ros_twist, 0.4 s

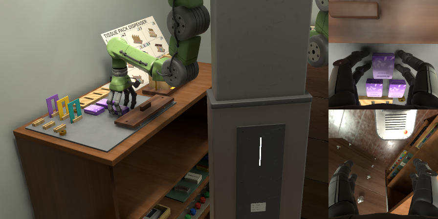R 261 -143 150, 0 0 -100, 0 100 0, 126, tips 18 -74 147, 18 74 147, -18 74 147, -18 -74 147. L 309 436 28, 3 4 -100, -82 57 0, 60, tips 18 38 146, 18 -38 146, -18 -38 147, -18 38 147. Base. Camera -1165 267 672, 91 0 -41, -3 -100 -7

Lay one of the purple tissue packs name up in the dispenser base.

right_twist: {linear: {x: 0.000, y: 0.000, z: 0.000}, angular: {x: 0.00, y: 0.00, z: 0.00}}
right_gripper: {position: 0.126}
right_thumb: {thumb_x: 0.000, thumb_y: 0.000, thumb_z: 0.000}
right_index: {index_x: 0.000, index_y: 0.000, index_z: 0.000}
right_middle: {middle_x: 0.000, middle_y: 0.000, middle_z: 0.000}
right_ring: {ring_x: 0.000, ring_y: 0.000, ring_z: 0.000}
left_twist: {linear: {x: 0.000, y: 0.000, z: -0.004}, angular: {x: 0.00, y: 0.00, z: 0.00}}
left_gripper: {position: 0.053}
left_thumb: {thumb_x: 0.000, thumb_y: -0.014, thumb_z: 0.000}
left_index: {index_x: 0.000, index_y: 0.013, index_z: 0.000}
left_middle: {middle_x: 0.000, middle_y: 0.014, middle_z: 0.000}
left_ring: {ring_x: 0.000, ring_y: -0.017, ring_z: 0.000}
cmd_vel: {linear: {x: 0.000, y: 0.000}, angular: {z: 0.000}}
